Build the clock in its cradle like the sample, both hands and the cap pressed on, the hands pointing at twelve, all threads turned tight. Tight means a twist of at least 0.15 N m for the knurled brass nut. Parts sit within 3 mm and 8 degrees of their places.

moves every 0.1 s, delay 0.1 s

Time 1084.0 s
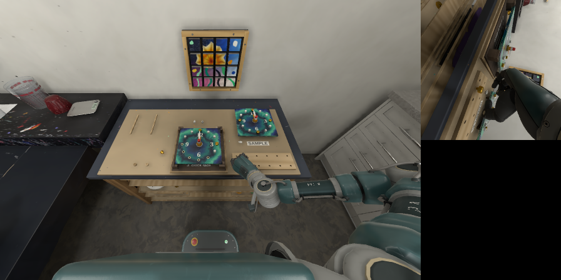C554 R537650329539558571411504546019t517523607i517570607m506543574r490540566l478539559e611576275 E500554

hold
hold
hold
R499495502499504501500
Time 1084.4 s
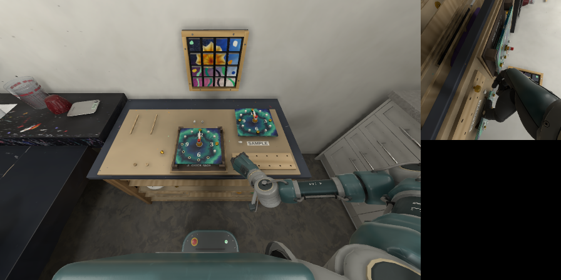C554 R538649329539558571411504546019t517523607i517570607m506543574r490540566l478539559e611576275 E500554

R498490504498508503500
R497485507497512505500
R497484507496514506500e496495511
R498482509496516506500
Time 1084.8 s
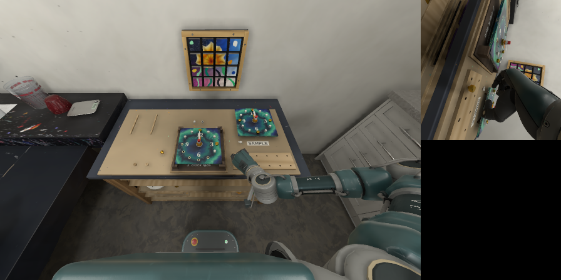C554 R537645331545562564417502556019t517523607i517570607m506543574r490540566l478539559e610576277 E500554

R498481509495516506500
R498483506494515508500
R499487502493514510500
R499493498493512512500
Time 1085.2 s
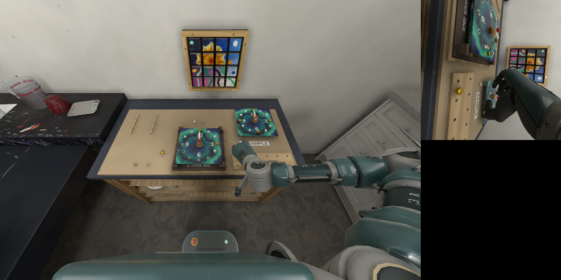C554 R537638334550572548431499573019t517523607i517570607m506543574r490540566l478539559e608574281 E500554

R499497496492511513500
R499500495492510514500
R499500495492510515500
R499500494492509515500
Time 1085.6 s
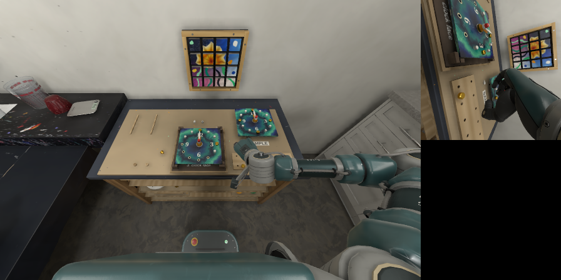C554 R537638332541585532444496583019t517523607i517570607m506543574r490540566l478539559e609572280 E500554

R500500494492509515500
R500500495492509515500
R500500495492510514500e508492489
R500500495492509514500
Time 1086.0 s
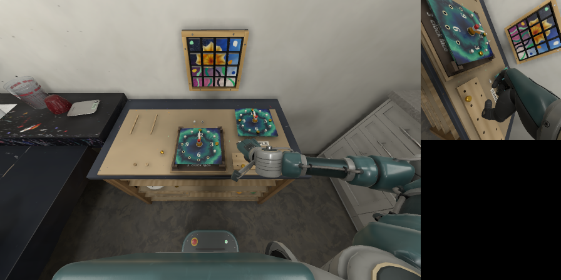C554 R537639329523596515458496591019t517523607i517570607m506543574r490540566l478539559e612570274 E500554

R500501495493509514500
R500501494494508513500
R500501495494507511500
R500500497495505508500
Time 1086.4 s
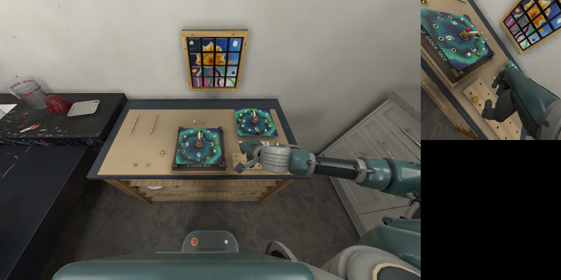C554 R536639327506600504470498595019t517523607i517570607m506543574r490540566l478539559e615568270 E500554

R500500497497504506500
R499500498498502504500
hold
R499499499500500500500
